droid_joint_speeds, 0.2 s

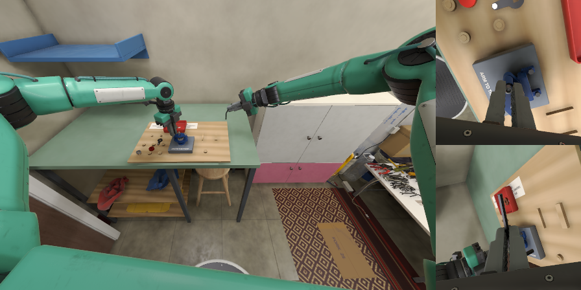R joints 117 11 -146 71 -141 -38 -15, 761 20 177, 21 84 -50, -11 -48 -87, 4. L joints 108 43 -115 92 103 -77 112, 641 276 102, 0 0 -100, 93 -38 0, 8. Torso joints 581. Camera 138 10 535, 71 8 -70, 11 -99 0

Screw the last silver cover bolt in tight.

[0.00, 0.00, 0.00, 0.00, 0.00, 0.00, 0.00, 1.00, -0.15, 0.03, 0.21, -0.01, -0.11, -0.13, -2.24, 0.95, 0.003]
